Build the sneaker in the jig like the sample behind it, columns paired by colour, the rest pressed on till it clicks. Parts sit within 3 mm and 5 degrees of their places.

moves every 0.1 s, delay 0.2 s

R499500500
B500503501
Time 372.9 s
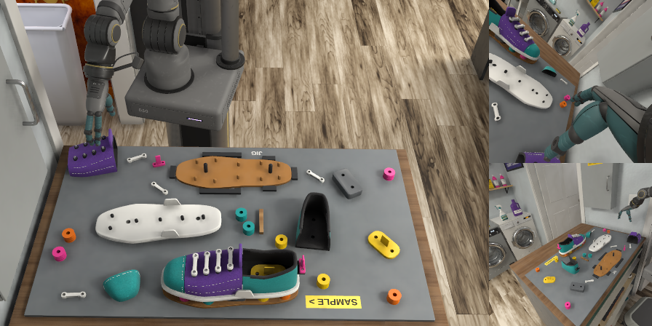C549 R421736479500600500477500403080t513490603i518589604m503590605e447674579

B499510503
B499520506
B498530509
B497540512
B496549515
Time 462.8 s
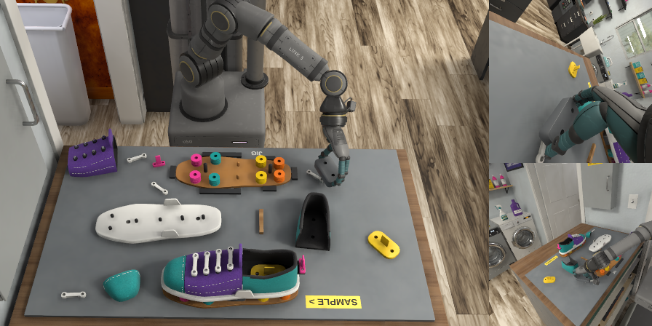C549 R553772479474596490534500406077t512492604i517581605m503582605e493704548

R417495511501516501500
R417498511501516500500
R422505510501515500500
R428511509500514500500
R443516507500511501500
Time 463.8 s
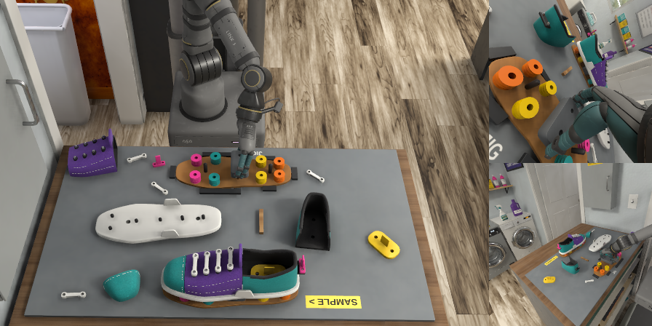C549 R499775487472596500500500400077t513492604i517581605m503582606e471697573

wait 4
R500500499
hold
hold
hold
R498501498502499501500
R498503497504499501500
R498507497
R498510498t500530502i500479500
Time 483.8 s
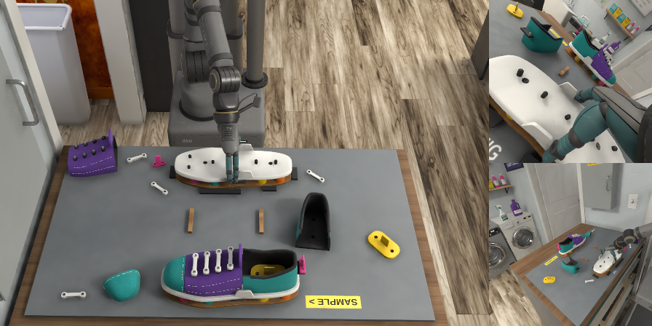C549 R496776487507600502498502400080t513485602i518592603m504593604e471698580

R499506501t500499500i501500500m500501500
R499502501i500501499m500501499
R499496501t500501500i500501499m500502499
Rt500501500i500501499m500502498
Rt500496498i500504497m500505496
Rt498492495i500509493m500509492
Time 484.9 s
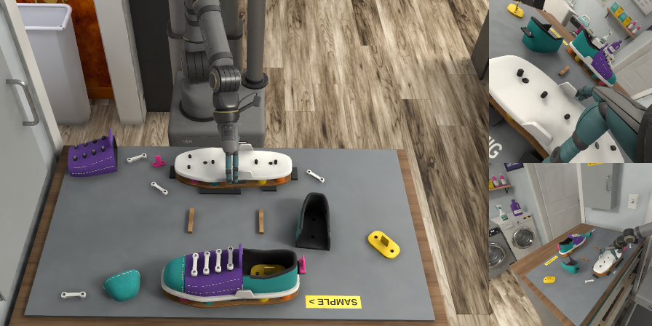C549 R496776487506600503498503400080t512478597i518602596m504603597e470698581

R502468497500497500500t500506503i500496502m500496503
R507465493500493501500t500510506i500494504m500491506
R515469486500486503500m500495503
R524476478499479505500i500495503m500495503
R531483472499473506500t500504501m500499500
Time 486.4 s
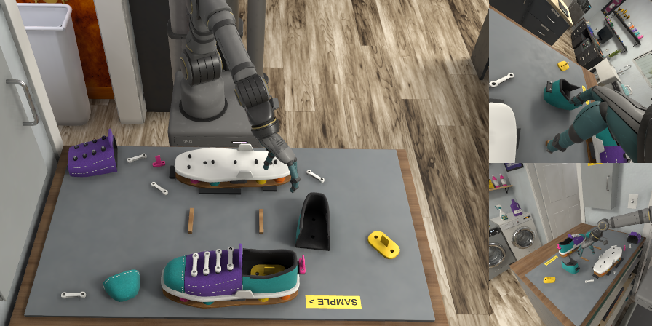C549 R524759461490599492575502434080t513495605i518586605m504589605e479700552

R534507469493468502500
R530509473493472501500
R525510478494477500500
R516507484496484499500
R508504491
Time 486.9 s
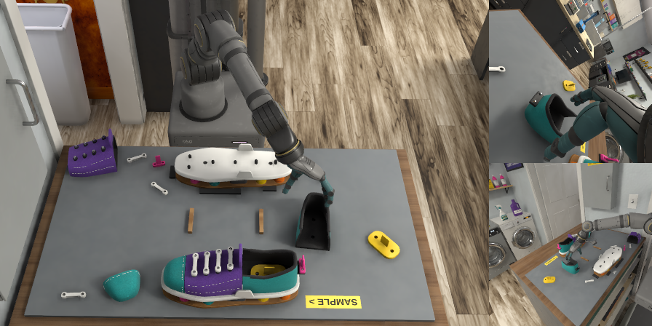C549 R539761448493597479597501474080t513489603i518589604m504590605e485710533

hold
hold
hold
R499499500500500500500
hold
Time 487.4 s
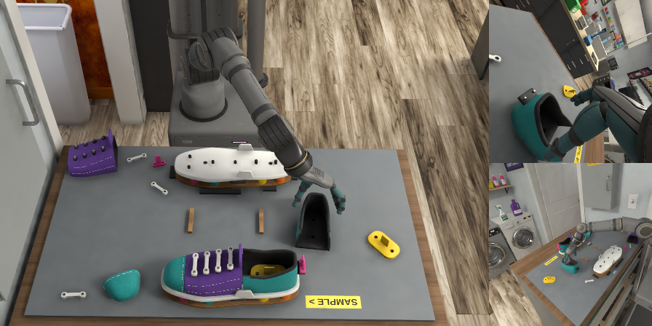C549 R544763443497597475599500488080t513489603i518589604m504590605e486715526

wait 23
R499512501
R499525501
R499533501
R500531500t500507501i500497501m500497500
R499521500t500510501i500495501m500495500
Rt500509501i500495501
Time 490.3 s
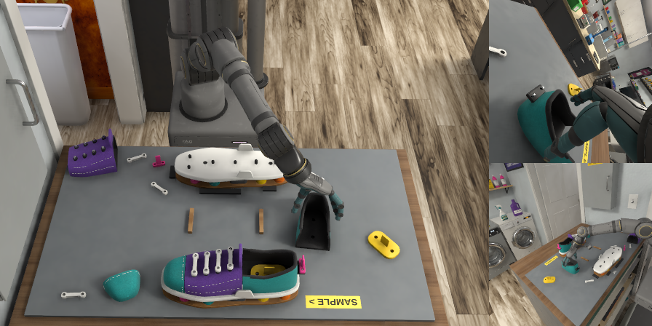C549 R544771444497597475599500488080t513490603i518589604m504590605e486716526

Rt500507500i500497500m500495500
Rt500506500i500501499m500495500
Rt500501500i500506498m500495500
Rm500495500
Rm500495500
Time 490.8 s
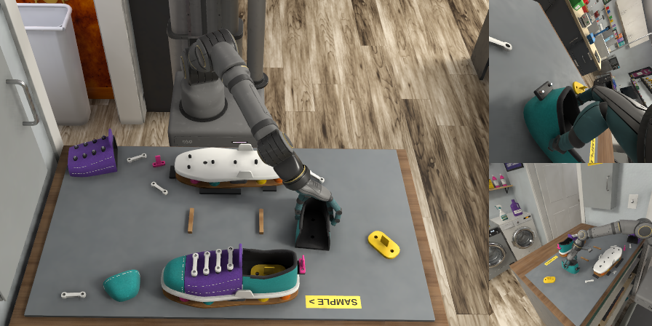C549 R544775444497597475599500488069t513500604i517581607m504582605e485716525

Rm500495500
Rm500495500
Rt500509501i501500500m500499500
Rt500517501i500495501m500497500
R499497501t501523500i500491502m500495500
R498489502500502500500t501520500m500493500
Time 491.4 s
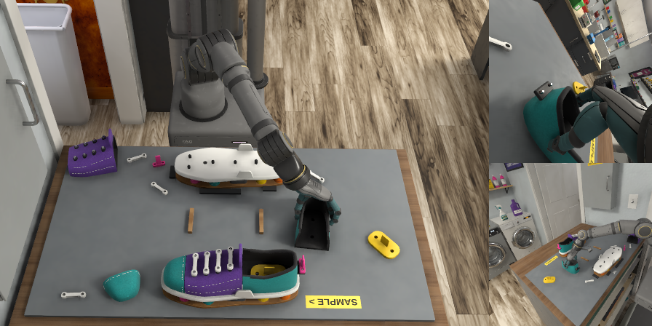C549 R544775444497597475599500488069t513499604i517583606m504577605e485716525

R496479506500506500500t501519499i500494501
R490473515500515501500m500492500
R484473526500525500500i500495501
R479476535500533500500
R476477538500538500500
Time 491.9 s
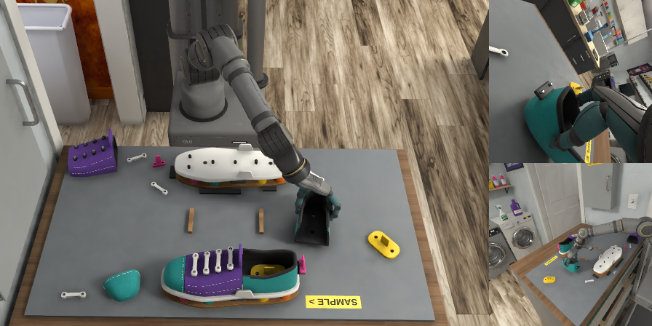C549 R543770445495597475598500482064t513502605i518580607m504578605e485713529

R475478539500539500500
R475478539500540500500
R475480540500540500500
R475482539500540500500
R475486538500540501500
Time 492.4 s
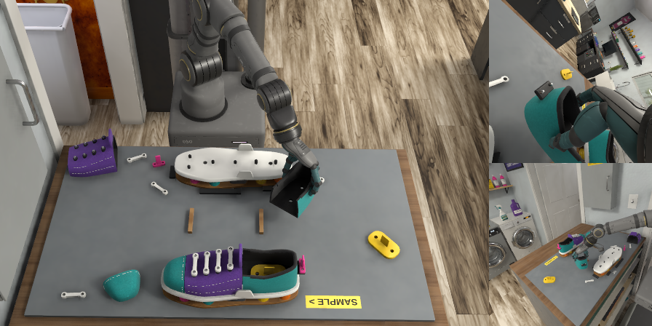C549 R533760461483597480577500436064t513502605i518580607m504578605e482700552

R475490537500540501500
R475496536500539501500
R476500534500536501500
R480504528500530501500
R485505521500523501500
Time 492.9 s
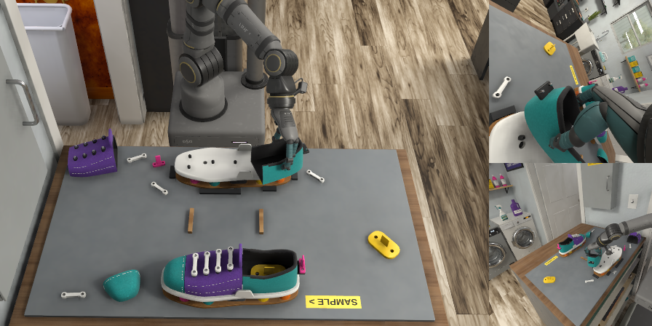C549 R523755478476597493530500405064t513502605i518580607m504578605e475697565

R491505512500514501500
hold
hold
hold
R499499499501500500500
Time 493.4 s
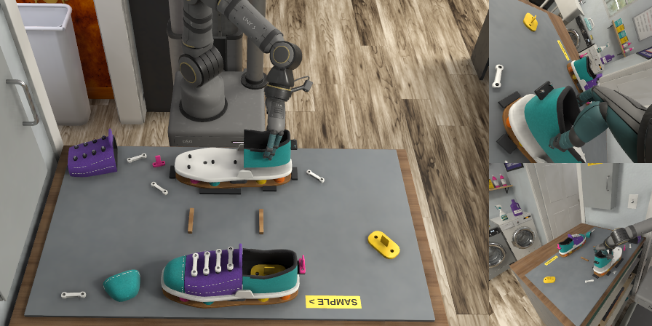C549 R517757487474597500499499400064t513502605i518580607m504578605e473697568

hold
hold
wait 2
R500501500
R500503499501500500500
R500508499
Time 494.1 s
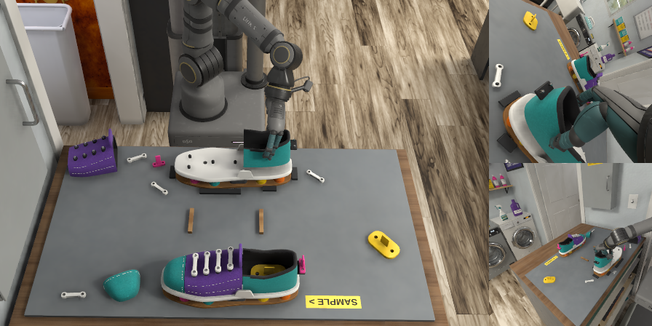C549 R517757486474597501499500400064t513502605i518580607m504578605e473697568

R500511499
R500513500
R500513500
R499512499
R499510499
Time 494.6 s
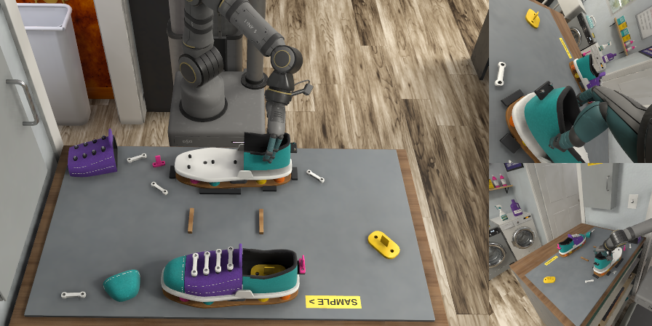C549 R517760486474596502499501400064t513502605i518580607m504578605e474697567

hold
R499502500500500499500
R499500500
hold
hold
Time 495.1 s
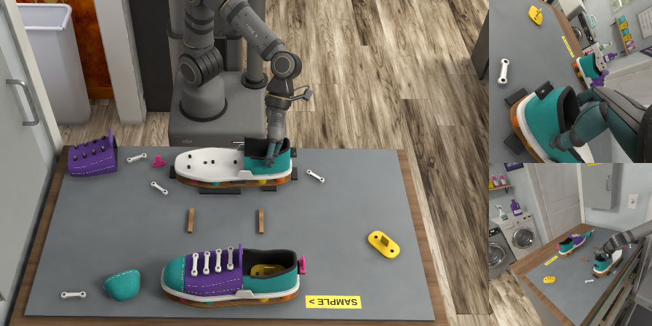C549 R517764486474597501499501400064t513502605i518580607m504578605e474697566

Rt501528497i499489501m500489499
Rt502536494i499483501m500486498
R499502499
R499504499t502537493i500483501m500484498
R498507499
R498509499
R498511499
R498513499
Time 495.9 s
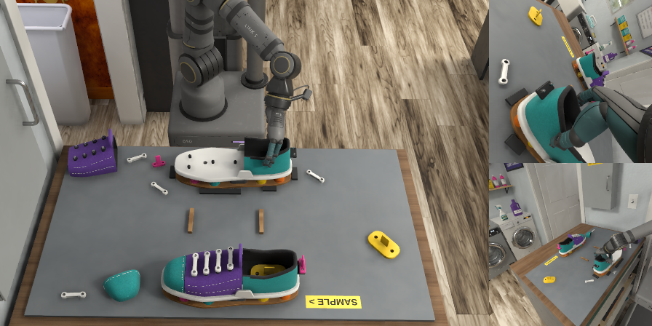C549 R517764487475597501499501400062t513504605i517578607m503578605e474697566

R497514499t503538493i500481501m500485499
R497515499
hold
Rt502529496i500486501m501489499
R497510499t501510500i500495501m500496500
R498505499t500499500i500501500m500501500
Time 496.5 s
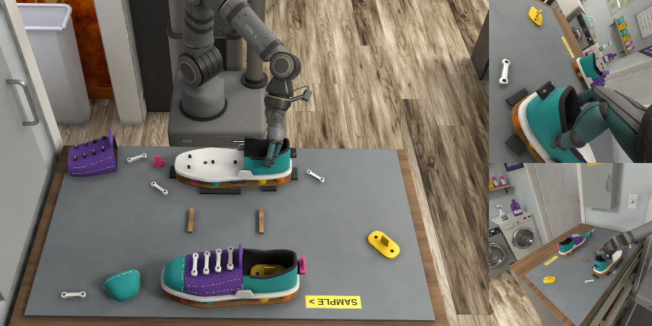C549 R518765487475597500499500400062t512503604i516578607m503578605e475697566

R498501500i500501500
R499496500t501499500i500501500m500502500
R499495500t500499500i500501500m500502500
R499496500t500495500i500505498m500506500
Rt501488498i501514493m501509500
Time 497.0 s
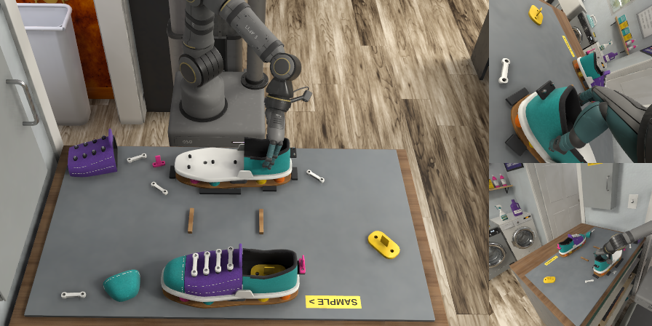C549 R517765486474597502499501400069t512500604i516582606m503581605e475697566

Rt501491499i502517491m501507500
Ri501512493
Rt500499500i501503498
R497493500t500497499i500503499m500504499
R493480500t500491495i500508495m500510495
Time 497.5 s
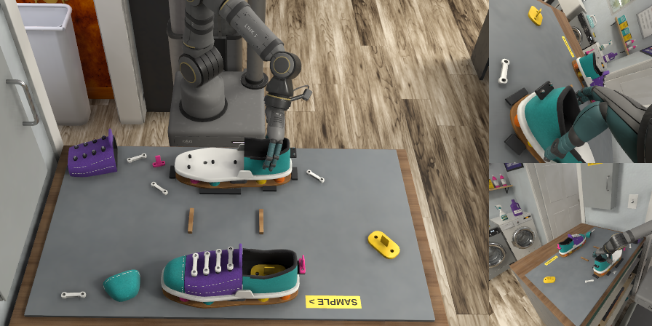C549 R517764487474597502499501400080t512489603i518597599m503589605e474697567

R479472501t499491495i500508495m500510495
R459472503500499498500t500493496i500504498
R439480505500498498500i500499501e460504532
R426488506500497497500i500496503e455508537
R421495507500497497500i500496503e455512537
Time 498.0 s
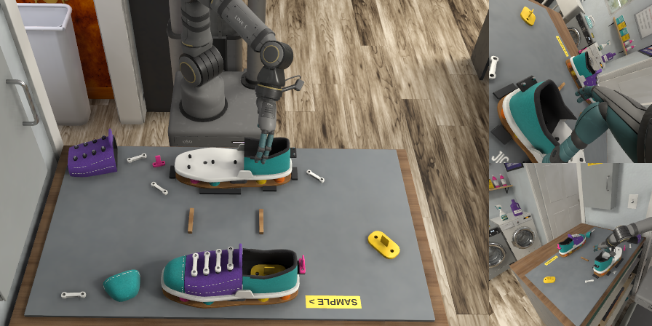C549 R510756487475597501499501400080t512481599i518604595m503599600e470697571

R419499507500497497500i500497502e460516537
R419500507500498497500e464519536
R420500507500497497500e468521533
R420500507500497497500e471522529
R420500507501497498500e474522525
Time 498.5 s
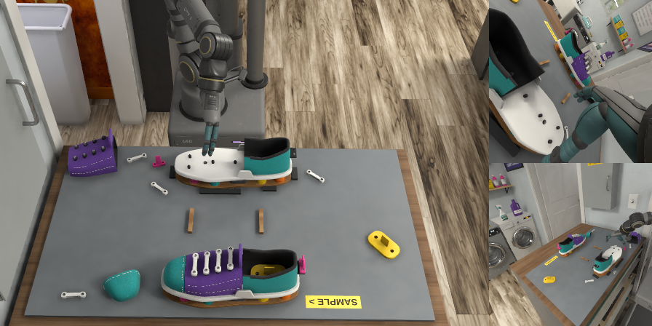C549 R477754490480598500504500400080t512480598i518599598m503599600e452702586

R419501507501497498500e476522520
R419500506500498498500e476522515
R419500506500497497500
R419500506
R421502506500497498500e476520502
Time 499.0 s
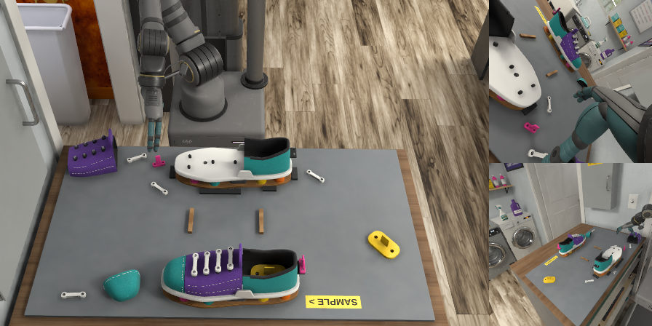C549 R443754493485599499508500400080t512480598i518599598m503599600e440712597

R424506506500498498500e475520498
R433509506500498498500e476520496
R445511505501498499500
R463509503
R480505501
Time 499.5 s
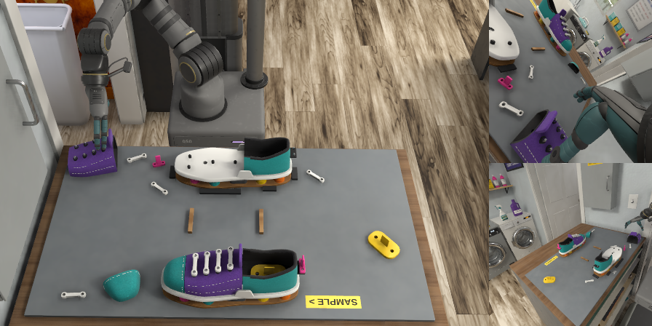C549 R412756496489599498512500401080t512480598i518599598m503599600e430720598

R493502499500500500500
hold
hold
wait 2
R500512499
R501527498
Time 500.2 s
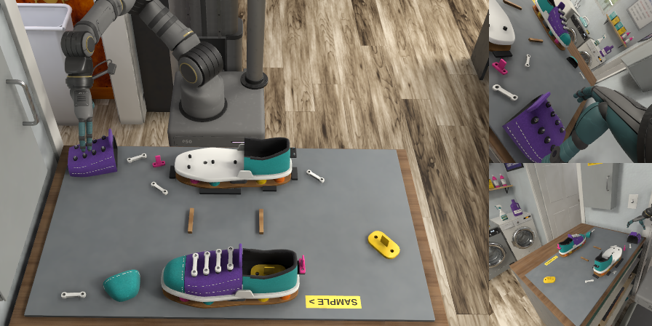C549 R405758497490599499513500401080t512480598i518599598m503599600e426723597

R500543498
R501550498
R500547499500501500500e494509503
R501538499t500502501i500496502m500497502
R501524500t500504502i500494503m500495503
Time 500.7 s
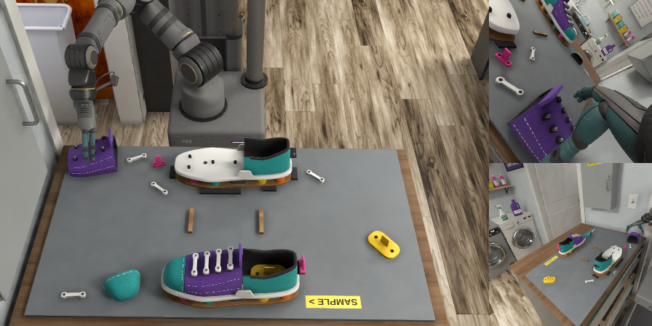C549 R405769497489599499513500401080t512480598i518599598m503599600e425725598

Rm500495503
Rt500503502i500496503m500494503
R500500499t500502501i500497502m500495503
Ri500496503m500495503
Rt500503502i500494503m500495502
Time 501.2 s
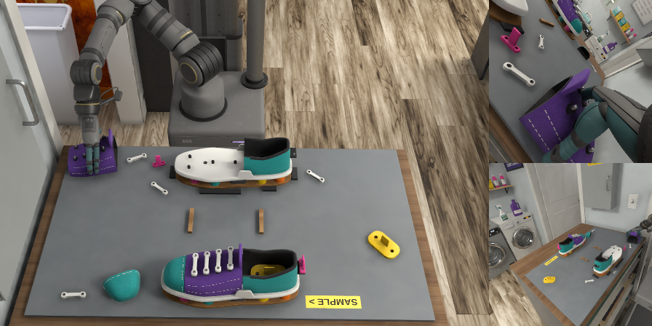C549 R405780497489599499512500401080t512483600i518594602m503594603e424727598

Rt500505502m500494500
Rt500505503i501500500
Rt501502500i500501499m500496499
Rt501508503i500496502m500499501
Rt501523506i499487504m500495501
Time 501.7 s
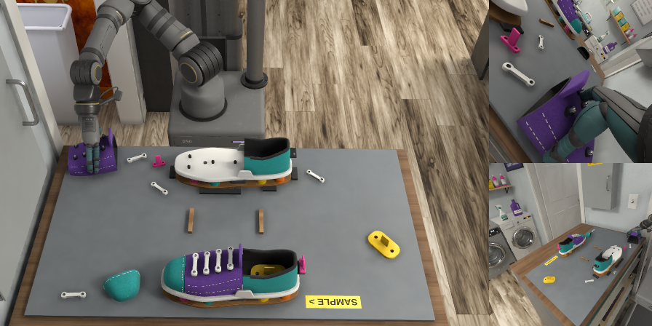C549 R405779497489599499512500401080t512485601i518590604m504587605e424727598

Rt501536507i499480505m500491501
Rt501536505i499478504m500487500
R500499499i500478504
R501490499m500487501
R505479498t501532503i500482503
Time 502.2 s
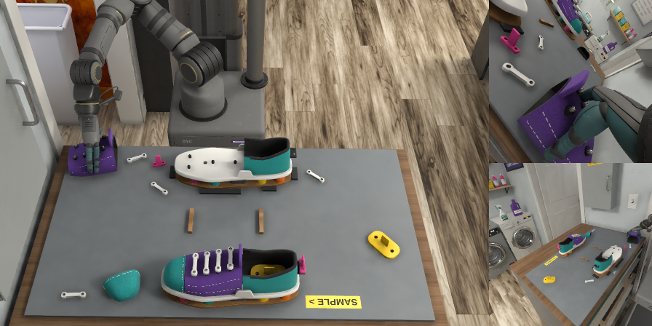C549 R405779497489599499512500401080t512489603i517588604m504587605e424727598

R522471497500501500500
R541468494500502500500
R560470492500503500500e523476501
R570472491500503500500e525475499
R575473490500503500500t500530503m500486500e525476496
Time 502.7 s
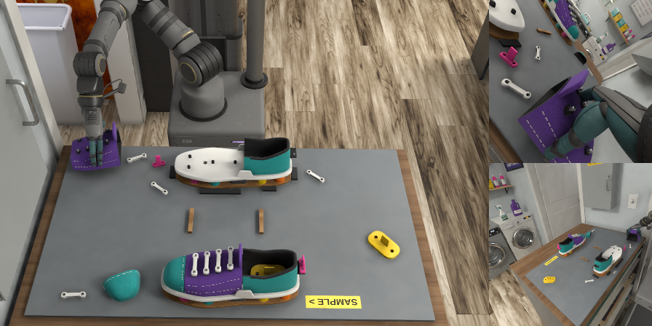C549 R411771496489599499511500401080t513489603i518587605m504587605e427723598

R577474490500503500500e525476493
R578480490500504499500e525477489
R580486490500504499500e524478486
R580493489500504499500e525478481
R581497489500503499500e526478477
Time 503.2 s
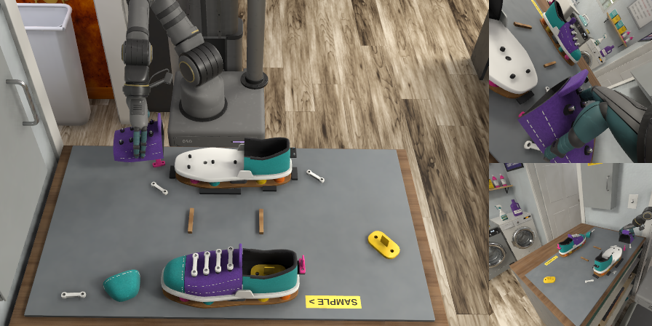C549 R441760492489599499506500400080t513489603i518587605m504587605e438712596

R578503489500503499500e527478474
R573507491500503499500e528480473
R559510492500503499500t499529503i499480504m500485501e525485476
R544511494
R525508496
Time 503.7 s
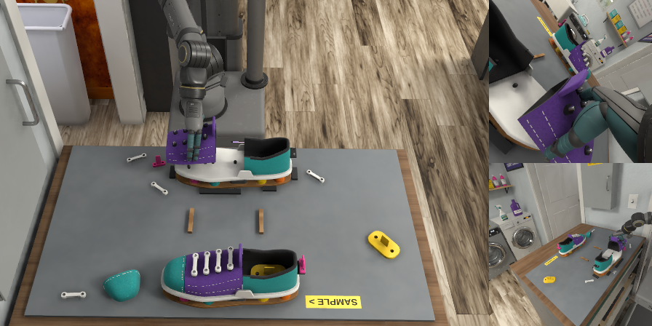C549 R474759488489599500501500400080t513489603i518587605m504587605e449703587

R512504498
hold
hold
hold
hold
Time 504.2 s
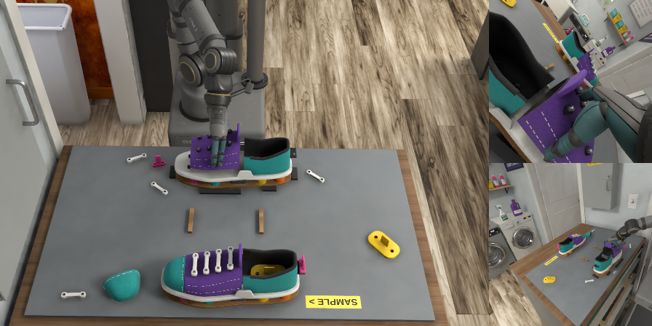C549 R486762487490599500499500400080t512489603i518589604m504587606e455700582

hold
R499499499
R498499499
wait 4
R500501499500501499500
R500503499500501497500
R503506499
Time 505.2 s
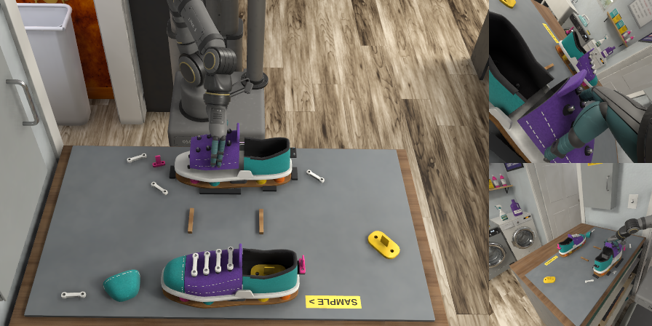C549 R486762486490599500499500400080t512489603i518589604m504587606e455700582

R505509500
R507511500t499528503m500486500
R506512500
R504511499
R502509499
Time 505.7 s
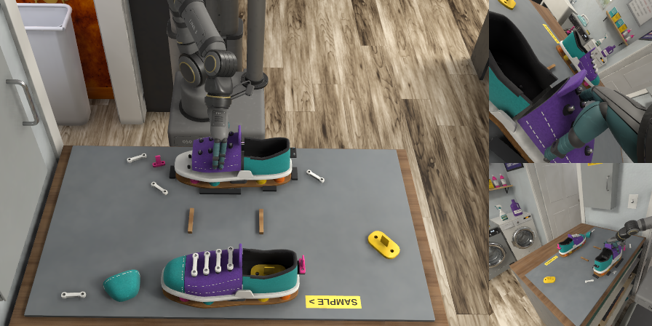C549 R487765486492600500498500400080t512489603i518589604m504587606e456700581

R500506499
hold
hold
hold
hold
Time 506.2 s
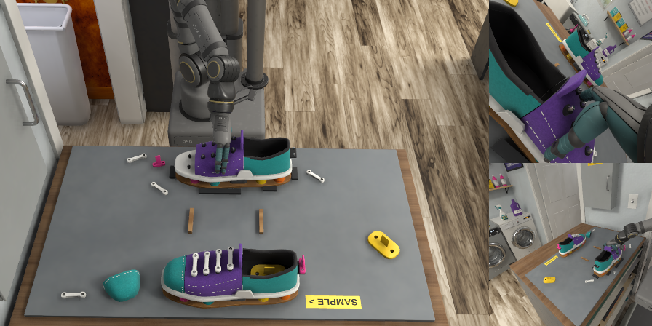C549 R489768486492600500498500400080t512489603i518587605m503587606e457699580

Rt499531503i499475504m500485500
Rt499533503i499474504
R499502500t499534503i499474504m500484501
R499505500
R499507500
R499509500
R499512499
R498514499
R498515500t502539502i500476503m500486500
R498515500
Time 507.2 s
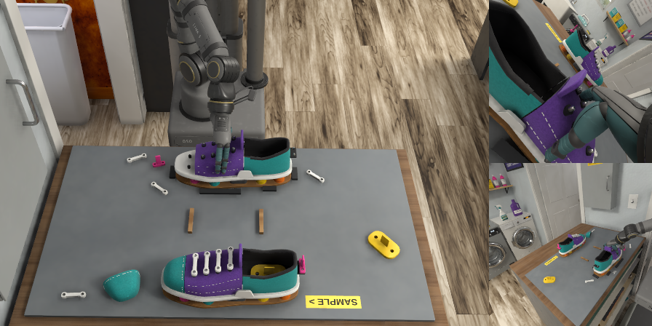C549 R489769486493600500498499400080t511488602i517587605m503587606e457699580

hold
Rt502529503i500483503m500489500
R498510499t500509502i500494502m500496501
R498506499t500499500i500500501m500499501
R498502499t500498499i500500501m500500501
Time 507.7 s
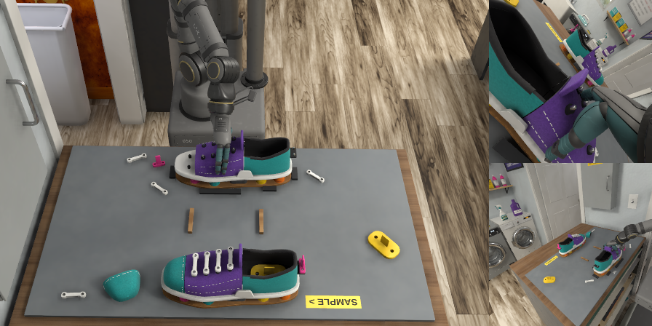C549 R489769487493600500498500400080t511489603i518587604m503588605e458699580

R498498499t500498499i500498500m500501500
Rt500501500i500498500m500502499
Rt501500500i500503498m500506497
Rt500495497i500509495m500510494
Rt499495496i500508496m500508495
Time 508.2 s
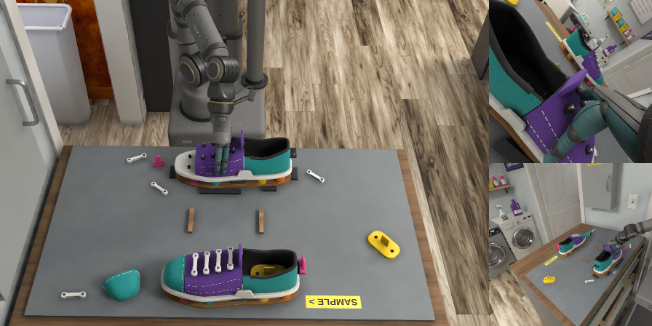C549 R488769487492600501498500400080t511483600i518589603m503591605e457700580

R500499499t500498498i500504498m500503498
Rt500501500
R500493499t502502501
R500481499t501501501
R498470499500499500500t501509504i500494503m500495503
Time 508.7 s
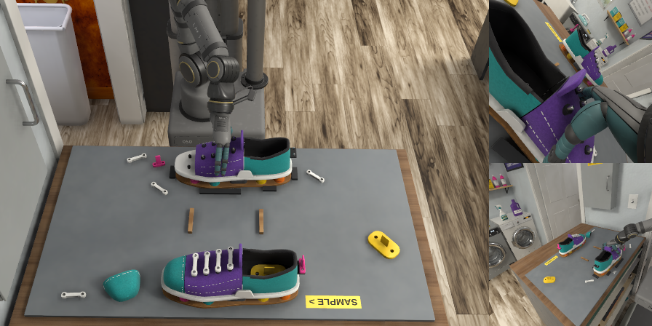C549 R488768486492600500498500400080t511481598i518597600m503598600e457699580

R495467498500497499500t501513506i500489506m500490505
R487474495501492499500t501511505i500489505m500488504
R476485491501486499500t500508503i500489503m500488502e479506501
R464498487500479498500t500509501i500491501m500489501
R453510483500473497500m500495500
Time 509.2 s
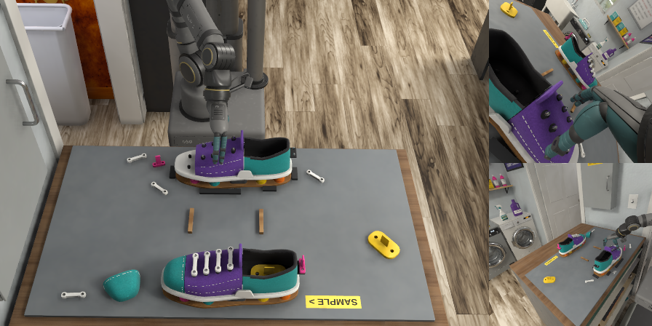C549 R486758486493600500503501400080t513492604i518587605m503588605e454700582

R446522481500468497500t500504500i500496500m500495500e454519485
R442533480501466497500t500502499e444527477
R442541480501466498500t500502500i500497500e438537470
R444545481501467498500t500501500i500499500
R451542483501471498500
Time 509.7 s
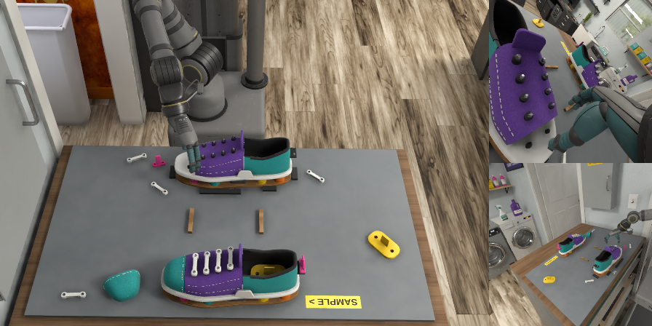C549 R466764479498600499543500410065t513500605i518578605m503578605e438707578

R460535486501476499500
R473525491501484500500
R486513495
R495505498
R499500499500499500500
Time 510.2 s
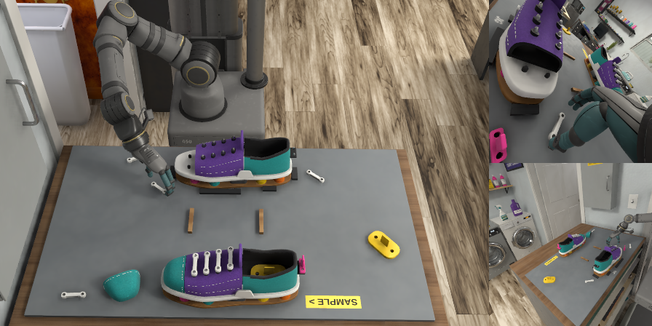C549 R449779473500600500572499431064t513501605i517577605m503578605e418724566

hold
hold
R500507500
R500514501500501500500t500502500i500497500m500497500
R499514501t500507500i500492500m500492500
